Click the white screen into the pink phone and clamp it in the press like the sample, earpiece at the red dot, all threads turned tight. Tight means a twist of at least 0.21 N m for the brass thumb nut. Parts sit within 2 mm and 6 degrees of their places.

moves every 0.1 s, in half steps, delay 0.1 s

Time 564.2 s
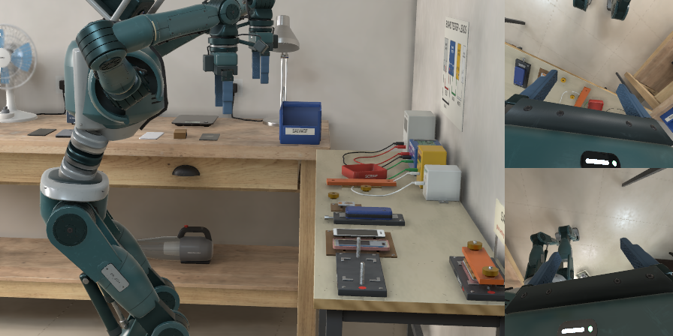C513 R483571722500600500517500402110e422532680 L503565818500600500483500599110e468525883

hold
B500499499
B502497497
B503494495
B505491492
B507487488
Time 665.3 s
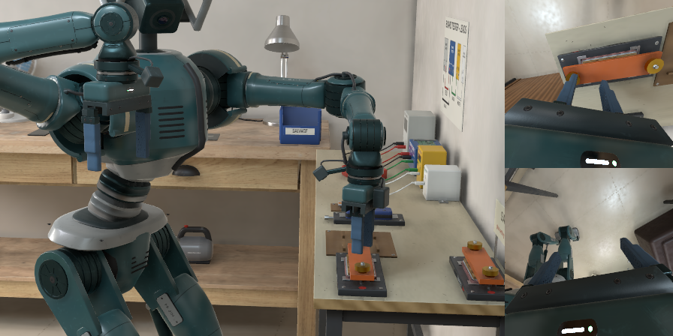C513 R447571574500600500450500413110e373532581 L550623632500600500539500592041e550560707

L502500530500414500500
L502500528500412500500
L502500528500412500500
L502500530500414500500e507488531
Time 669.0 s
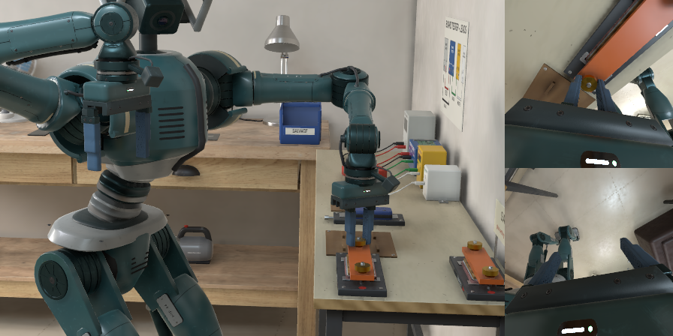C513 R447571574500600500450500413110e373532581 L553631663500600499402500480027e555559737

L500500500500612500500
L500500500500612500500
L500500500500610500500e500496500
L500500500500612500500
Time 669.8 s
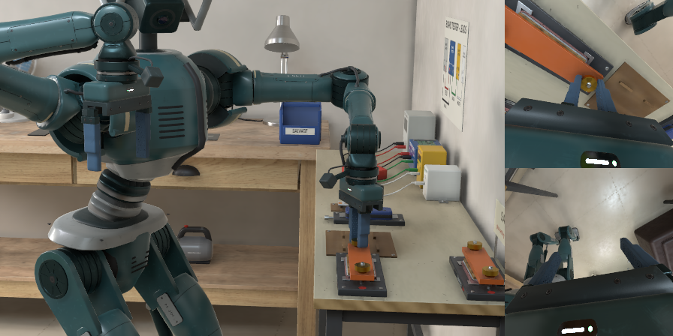C513 R447571574500600500450500413110e373532581 L553631663500600500489500599027e555560737

L500500500500612502500
L500500500500614502500
L500500500500614500500
L500502500498606500500
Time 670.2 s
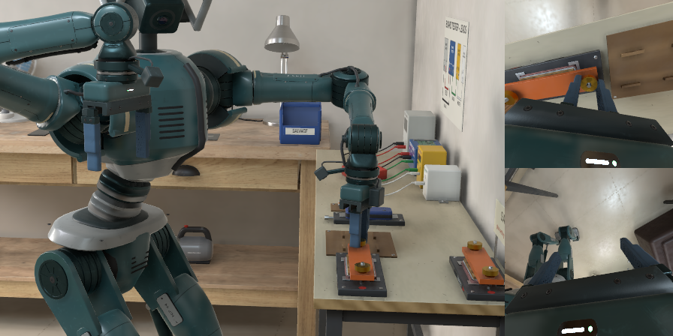C513 R447571574500600500450500413110e373532581 L553631663499600500558500581029e555560737

L500502500498566500500
L500500500500524500500
hold
hold
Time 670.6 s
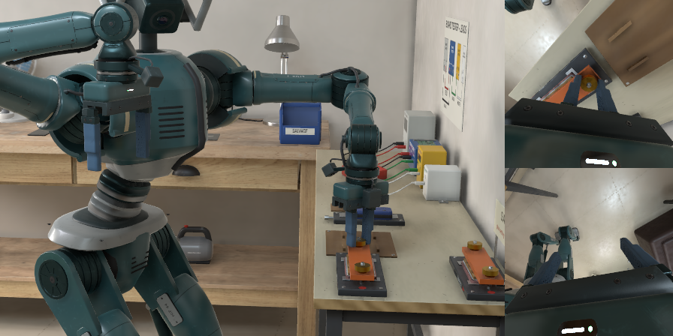C513 R447571574500600500450500413110e373532581 L553631663499600500585501552028e555560737

L500500500500538500500e500492498
L500500500500572500500
L500500500500552500500
L500500500500520500500
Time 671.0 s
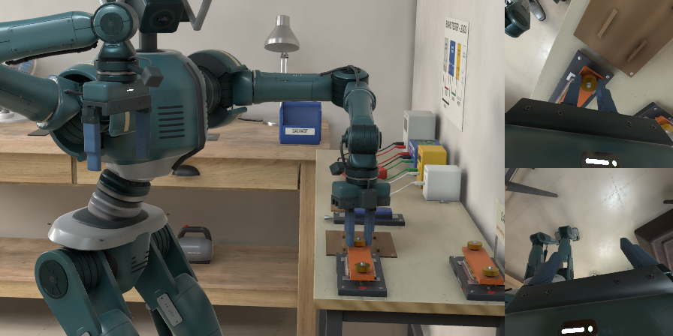C513 R447571574500600500450500413110e373532581 L553631663500600500598500522028e555559736

hold
hold
L500500502500504500514
hold
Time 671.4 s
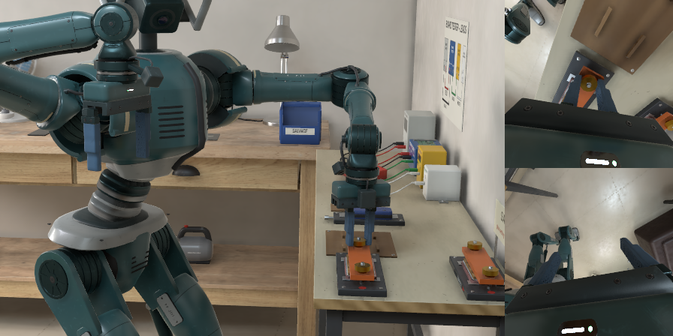C513 R447571574500600500450500413110e373532581 L553631663500600500598500520033e555559736

L500500500
hold
L500492500
L500474500
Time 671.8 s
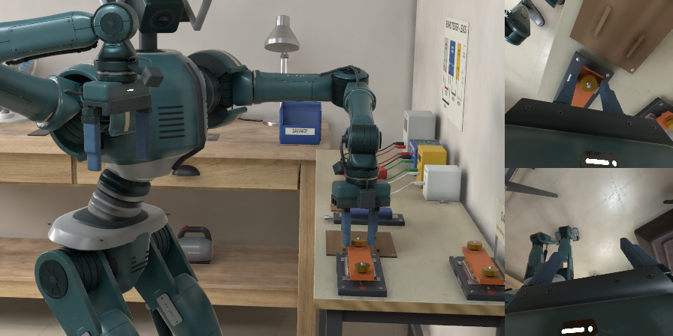C513 R447571574500600500450500413110e373532581 L553630663500600500598500519042e555559736

L498452500500500500510
L496434501
L492422501500498500534
L486414502
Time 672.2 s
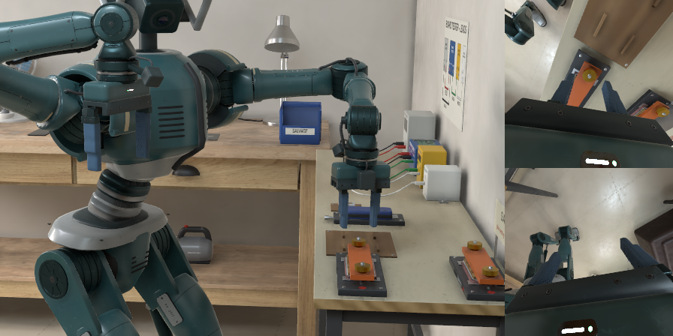C513 R447571574500600500450500413110e373532581 L552617663500600500598500520061e554553738

L482418503500500500540
L484432502e495464505
L488448502500500502531e494470503
L492462501
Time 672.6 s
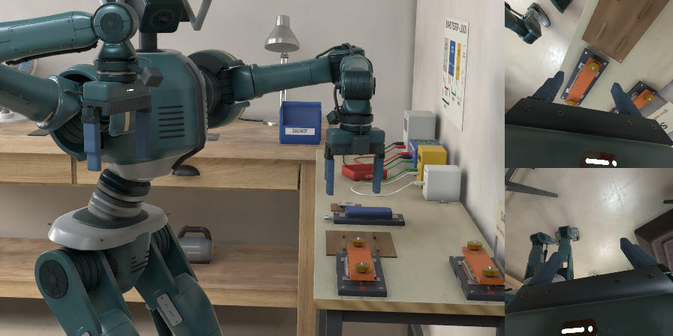C513 R447571574500600500450500413110e373532581 L549601664500600500598500520097e553545739

L496476501
L498490500
hold
hold
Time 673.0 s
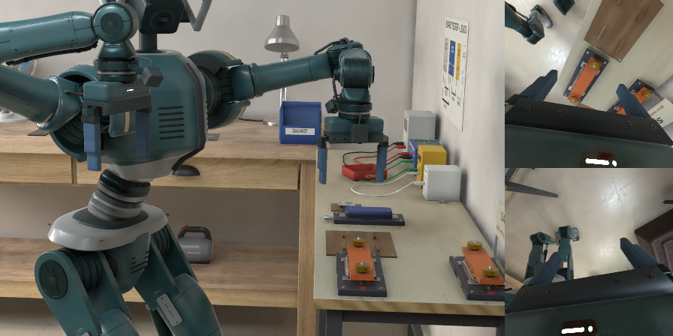C513 R447571574500600500450500413110e373532581 L548598664499600500598501520110e553544739

hold
hold
hold
hold
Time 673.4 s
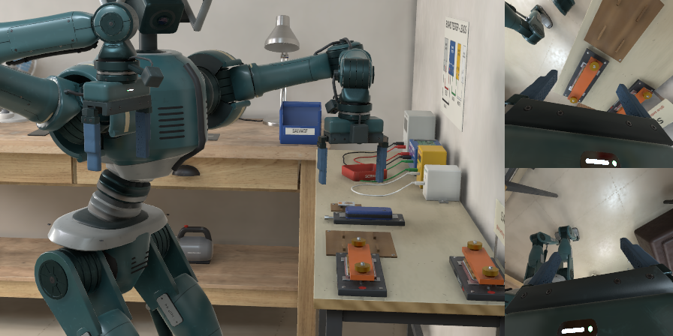C513 R447571574500600500450500413110e373532581 L548598664499600500598501520110e553544739

hold
hold
hold
hold
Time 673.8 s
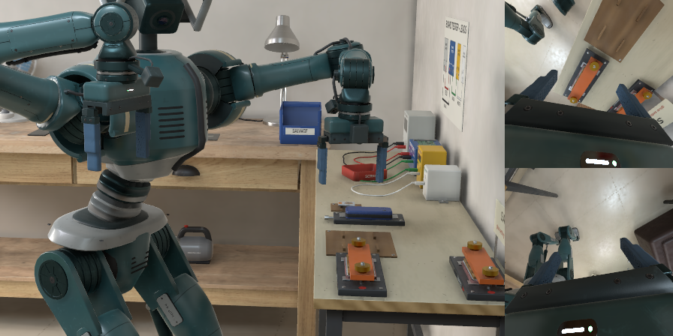C513 R447571574500600500450500413110e373532581 L548598664499600500598501520110e553544739

done
